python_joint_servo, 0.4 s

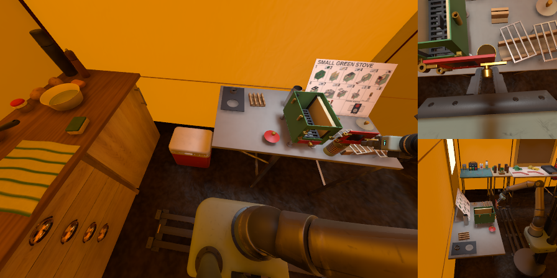R joints 108 35 61 104 -4 37 -55, 390 -433 190, 56 0 -83, 1 -100 1, 19. Torso joints 387. Base. Camera 3 159 667, 56 8 -82, 13 -99 0
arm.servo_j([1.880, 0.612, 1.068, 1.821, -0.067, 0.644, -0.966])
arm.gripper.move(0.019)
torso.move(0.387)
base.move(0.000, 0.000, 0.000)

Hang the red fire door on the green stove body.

arm.servo_j([1.920, 0.510, 1.157, 2.069, 0.007, 0.477, -0.941])
arm.gripper.move(0.000)
